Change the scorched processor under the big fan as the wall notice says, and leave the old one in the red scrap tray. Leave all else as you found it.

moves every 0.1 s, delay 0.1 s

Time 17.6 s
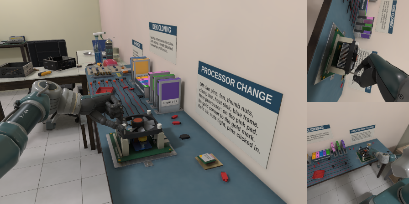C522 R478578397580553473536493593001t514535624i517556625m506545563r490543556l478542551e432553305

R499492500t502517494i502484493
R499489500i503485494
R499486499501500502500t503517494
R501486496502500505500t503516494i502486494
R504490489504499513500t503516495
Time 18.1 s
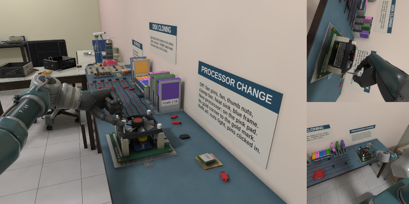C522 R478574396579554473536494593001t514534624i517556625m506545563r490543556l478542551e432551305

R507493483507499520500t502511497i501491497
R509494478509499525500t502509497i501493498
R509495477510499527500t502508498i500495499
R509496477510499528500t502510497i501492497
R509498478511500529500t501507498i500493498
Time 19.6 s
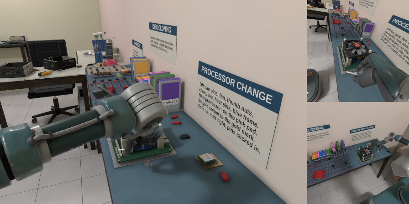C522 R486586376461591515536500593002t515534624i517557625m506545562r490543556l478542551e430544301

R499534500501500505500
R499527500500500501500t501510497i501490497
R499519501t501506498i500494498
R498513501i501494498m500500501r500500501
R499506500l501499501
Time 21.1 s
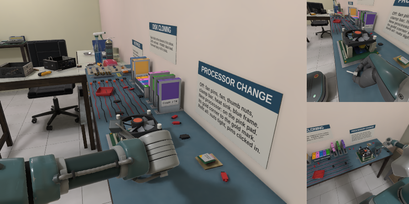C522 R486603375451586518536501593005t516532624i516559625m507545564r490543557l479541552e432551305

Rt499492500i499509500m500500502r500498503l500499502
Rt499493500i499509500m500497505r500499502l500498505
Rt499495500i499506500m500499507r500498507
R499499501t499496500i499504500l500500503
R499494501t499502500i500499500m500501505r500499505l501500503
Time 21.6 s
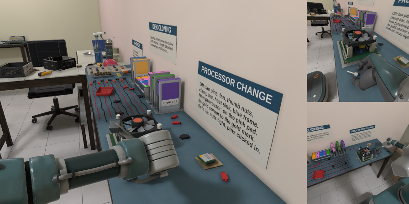C522 R486603375451586518536501593016t516525624i515568625m507542569r490541561l478539556e432551305

R499487501t500509499i501492499m500501501r500500501l501500501
R498474501500500499500t501515497i502486497m500500498r500500497l501500498
R498463501499499496500t501516496i502486496m500500497
R496454503498497487500t500495501i499505501m499500502r500500502l500500502e495479489
R495453505497495479500t499490503m499500502r500500502l500499503
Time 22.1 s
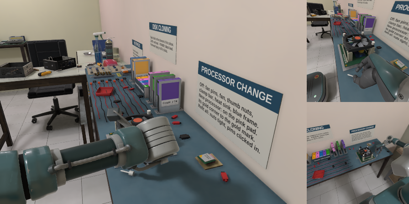C522 R486594375453587517535500594000t516537622i517557623m507543571r490540563l479540556e431548303

R493458507497494476500m500500502r500500502l500500502
R492467510497494476500m500500501r500500501l500500501
R489478520497493475500
R486487530496493473500
R483495537496493471500
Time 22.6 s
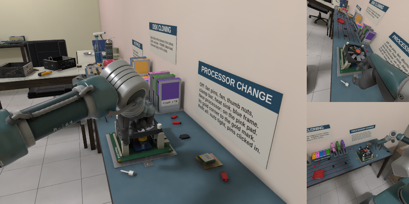C522 R484576380490599510524493597013t515527625i515566625m506543574r490540566l479539559e426539296

R481499541496492470500
R479501542496492469500
R480501543496492469500
R481502542496492469500
R482503542496492469500
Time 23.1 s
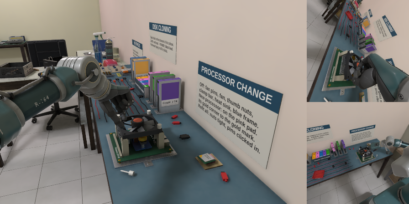C522 R477575400541591505506492599013t515527625i515566625m506543574r490540566l479539559e427541298

R482502540496492469500
R483503537496493471500e517524526
R487504530497495476500e513523522
R491507522498496483500
R495513512499498491500
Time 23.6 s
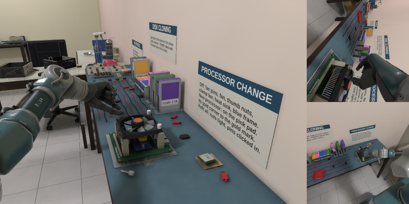C522 R470576419579561508490499600013t515527625i515566625m506543574r490540566l479539559e436553310

R498517504499499496500
R499517501
R499513500
R499507501
hold
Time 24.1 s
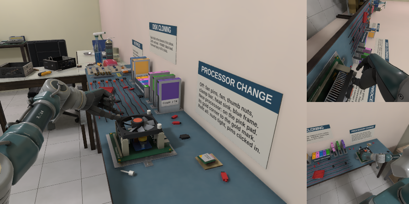C522 R469583422584554509488501599013t515527625i515566625m506543574r490540566l479539559e435559312

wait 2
Rt502500500
Rt502505500i500499501
R500500500t501507500i500493501
Ri501490500
R500500501t501506500
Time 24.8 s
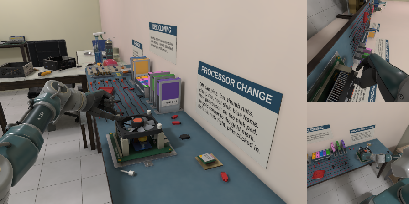C522 R469584422584554509488501599007t514531625i515563626m506543574r490540566l479539559e435559312

Rt501502499i500496499
R499498501t502510497i501489496m500500499r500501498l500500499
R499497500t502513496i502488496m500500497r500500497l501500497
R499495500i502488496
R498494500t502514495i503486495m500500497r500500497l501501497
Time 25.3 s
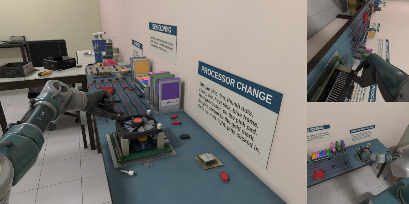C522 R469583422583554509488501599001t515534624i516557625m506543572r491540564l479539557e435559312

R498493501t501516494i503483493m500500497r500500497
R498492501t501518493i503482492m500500497l500500498
R498491501t500519493i503480491m500500497r499500497l500500498
R498491501t499522492i503478490m500500497l500500498
R497493501t498525489i499474487m500500497r500501497l500501498
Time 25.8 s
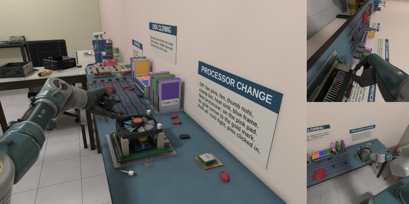C522 R470581422584554510488501599000t518535624i526557626m506544567r490540560l479540554e436558312

R497498500500500500500t503523490m500500497l500501498
Rt505511495i503483492r500501498
Rt506509496i502486493m500501498r499501499l500501499
Rt505486505i498511503m500500507r500499506l500499505
Rt505481504i497517502
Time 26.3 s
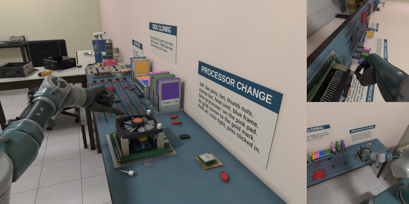C522 R469579422584553510488500599000t510547620i519550623m506544564r490541557l478541552e436558312

Rt504482504i497516502
Ri497512501m500500502r500500502
Ri499504500m500500502r500500502l500500502
Ri499500500m500500502r500500502
Ri500499500m500500502
Rm500500502r500500501l501499501
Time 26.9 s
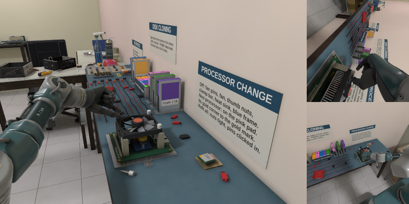C522 R469580422584554510488501599013t515527624i515567626m506543573r490540565l478540558e436558312

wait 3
R499502501
R498505501
R498507500
R498507500
hold
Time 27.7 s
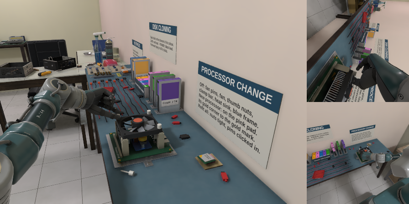C522 R469582422584554510488501599013t515527624i515567626m506543574r490540566l479539559e436559312

hold
hold
Rt500505500i500494500
hold
R499500501t500505500i500494500
Rt500505500i501494500
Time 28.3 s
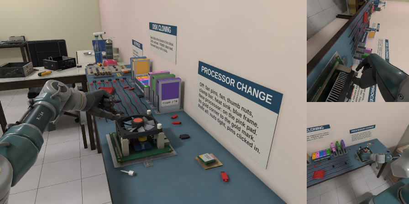C522 R469583422584554510488501599008t515530624i515563626m506543574r490540566l479539559e435559312

Rt500504500
Rt500501500i500498500
Rt501510497i501489496m500500498r500501499
Rt502519493i503481492m500500497r500500497l500500498
Rt503520492i504480491m500500497
Rt502512496i502488496m500500497r500500497l501500497
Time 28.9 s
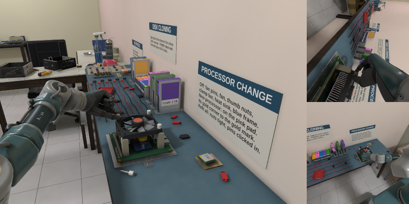C522 R469583422584554510488501599001t515534624i516557625m506544572r491540564l479539558e435559312

Rt501509497i501491497m500500497r500500497
Rt501513496i501487495m500500497l501501497
R499499500t501511497i501489496m500500497r500500497
R499498500m500500497l500500498
R499497501t502510497i502490496m500500497r499501497l500500498
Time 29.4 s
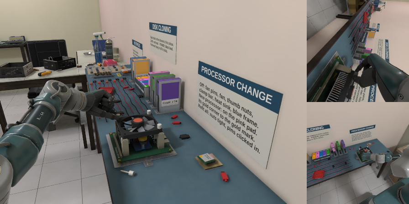C522 R469583422584554510488501599002t515534624i516557625m507544568r491540560l480540554e435559312

R499497501m500500497
R499496501t501513496i502488496m500500497l500501498
R498496500t501517494i502484494m500501498r500501499
R498495501t501520492i503480491m500501498l500501499
R498494501t501522491i504478490r500502499
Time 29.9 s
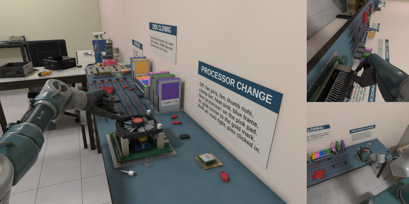C522 R469583422583554509488501599002t516534624i516557625m507544563r490541557l479540552e435559312

R498492501t501524490i505477489l500501499
R498492501t500525489i505476488
R498492501i505475488
hold
Rt499524490i505476488
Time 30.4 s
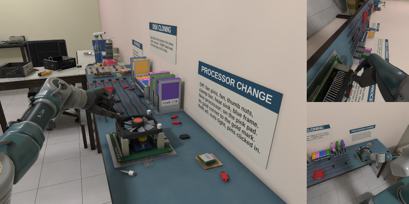C522 R469581422583554509488501599001t518535624i516557625m507545563r490543556l478542551e436559312

hold
Rt498523491i504477489
R497495501
R497494501t498521491i504478490
R497494501
R498493501i503479490
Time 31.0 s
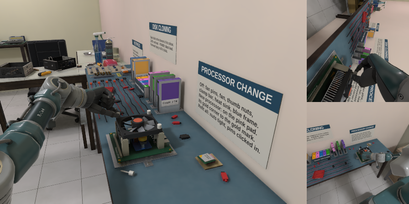C522 R469580422584554510488500599001t516535624i516557625m507545562r490543556l478542551e436558312

R498498500i504478490
Rt501520493i504479491
Rt501513496i502485494r500501499
Rt501509497i501488495
Ri502488496
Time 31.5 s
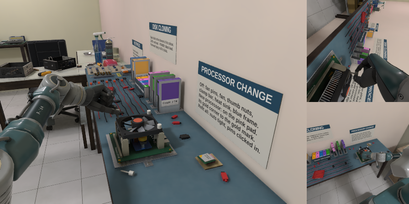C522 R469579422584554510488500599001t514535624i516557625m507545562r490543556l478542551e436558312

Rt501510497
Rt501512496i502487495
R499501500t501513496i502486494
hold
Ri503486495
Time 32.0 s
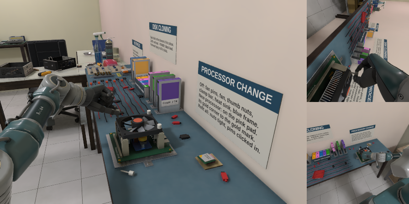C522 R469579422584554510488500599002t514535623i516557625m507545562r490543555l478542550e436558312

R499500500t502518494i503481492
Rt503522491i504476489
Rt503524490i505474487
R499496500t503522491i505475488
R499492500t503521492i503476489
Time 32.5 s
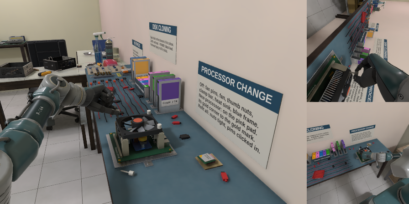C522 R469579422584554510488500599000t514536623i517558625m507545562r490543555l478542550e436558312

R499487500t503519493i504478491
R499484502500500501500t502512497i502485495
R497485507498499508500t501505499i502492498
R496487514496497516500
R495491520494496523500r499500500
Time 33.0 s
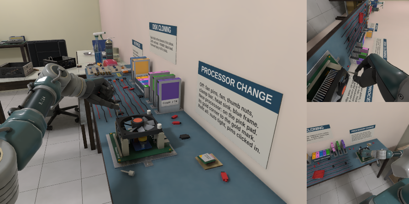C522 R468573423579560509487501599002t515534624i516558626m507545562r490543555l478542550e439555314

R495493523492496528500i501493497m500500501l500500501
R494496524492495530500i500493497r500500501
R494497523492495531500t501508498i501491497
R494501522492495531500t501506498i501493498
R495504520492495531500i501493498
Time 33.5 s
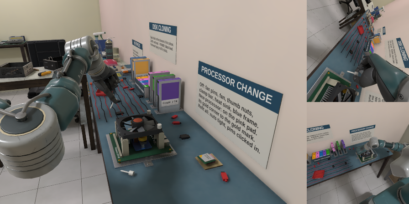C522 R465572434540591503477507597002t515534624i516558625m507545563r490543556l478542551e450548330

R496509518493496531500
R498512515493496530500m500500501r500499500
R499517513492495530500
R500521511492495530500t501507498i501491497
R500526510492496530500t501509498i501490497m500500499
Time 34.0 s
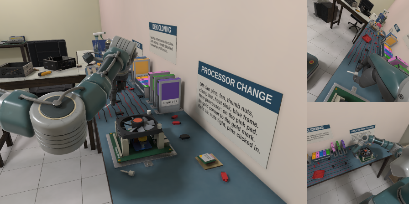C522 R462578442488599490466505594002t515534624i516558625m507545564r490542557l478542551e455550348

R501529508493496529500t501511497i502488496r500501499
R500535506494497522500t501512496i502487495e497515532
R499540505496498515500t502514495i503486494e495515524
R499537502498499507500i503485494
R499531501t501512496i502488495
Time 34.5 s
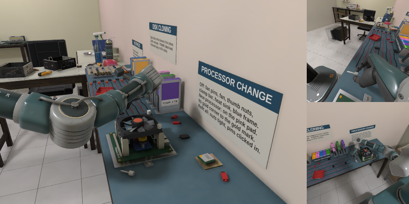C522 R461595445451585479459500591002t515534624i517557625m507545563r490543556l478542551e454558365

R499521500t501510497i501489496l500500499
R499514500t501505499i500494498
R499507500l501500500
Rm500500501r499500501l501500501
Rt500507498i501493498
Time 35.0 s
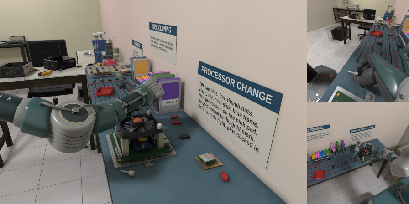C522 R461603445451585479459500591002t516534624i516558625m507545563r490543556l478542551e452562367

Rt500509497i501491497
Rt500507498i501493498
Rt500502499i500497499
Rt500499500i500501500
Rt500498500i500501500
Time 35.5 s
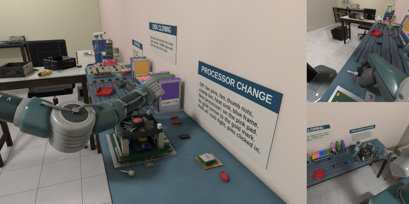C522 R461603445451585479459500591003t516534624i516558625m507545564r489543557l478542552e452562367

Rt500497501i500502500
Ri500503500
Rt499493501i499507500m500499501r500499501l500499501
Rt499492500i499508500m500499505r501498503l500498504
Rt498491500i499505500m500500505r500499503l500499503
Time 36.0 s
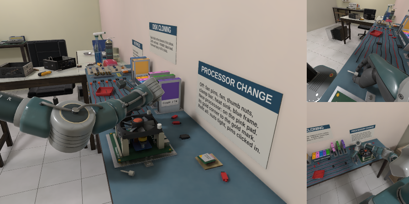C522 R461603445451585479459500591007t516531624i516563625m507544565r490542557l478541552e452562367

Rt498492500i499504500m500500503r500497504
R499500500t498494501m499500502r500497504l501500502
R499495500t498495501m499500502
R499488500t499501500i500499500m500500505r500501504l501499504
R499475499500501498500t500510498i501492498m500500503r500502501l501500502
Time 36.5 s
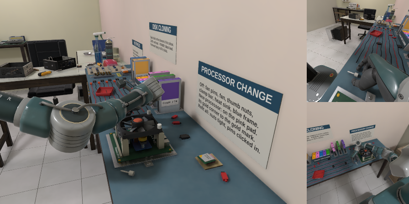C522 R461602445451585478459500591018t515523625i515568625m506544570r490539563l479540556e452562367

R500465499500502495500t501517496i502486496m500500498r500501498l500500499
R503460498500505486500t501500500i500501500m500500502r500500501l500500501e508477481
R506461496500508478500t500501500i500500501m500500501r500500501l500500501
R507465494500511472500t500492502i499508502m500500502r500500502l500500502
R507471494500511471500i499504501m500500501
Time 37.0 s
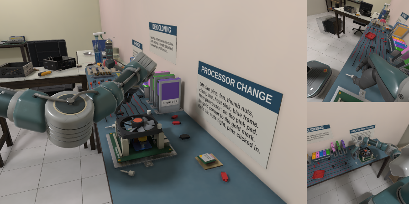C522 R464585443470594482468508594007t515531623i516562624m506543573r490540565l479539559e455553359

R509476495500511471500r500500501
R512480495500511471500
R515487493500512470500
R518493491501511470500
R520497490501511470500
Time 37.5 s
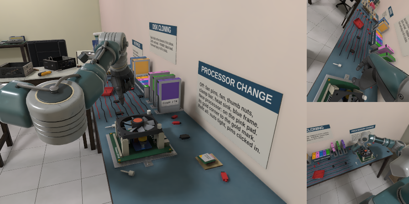C522 R473576440518597484495517598013t515527624i515566625m507543574r490540566l478540559e456543347

R522500490500511470500
R523502490499511470500
R524502490500511470500
R524502490500511470500e498505496
R522503491500511471500
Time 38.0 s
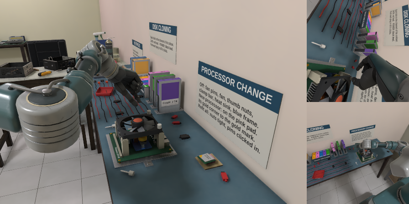C522 R487575434561576477522511597013t515527624i515566625m507543574r490540566l478540559e455543341

R519505493500509476500
R514508495500507482500
R507513497500504489500
R502517499
R499517500
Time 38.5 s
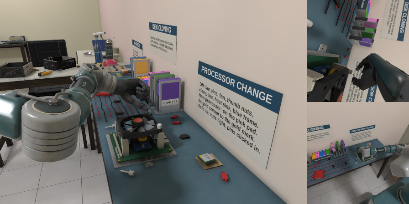C522 R495579431578554469536501593013t515527624i515566625m507543574r490540566l478540559e454549341

R499513501
hold
R499502501
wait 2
Rt501505500i500496500
Rt502511500i501491500
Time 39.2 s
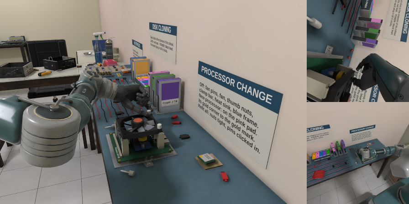C522 R495584431579553469536501593013t513526624i515566625m507543574r490540566l478540559e453552341

Rt502510498i501491498m500500499r500500499
Rt504525491i504477491m500500497r500500497l501500498
R499499500t506535482i507466481
Rt507537479i508464478m500500497r500500497l501500497
Rt507537480i508464478m500500497r500500497
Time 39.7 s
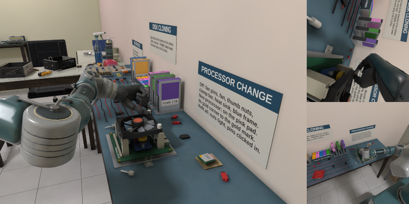C522 R495584431579554469536501593000t514536623i516558624m507544572r490540564l479540558e453552341

Rt506536480m500500497r500500497l500500498
Rm500500497r500500497l500500498
R498498501m500500497r500500497l500501498
R498496501
R499494501m500500497r500501498l500501498
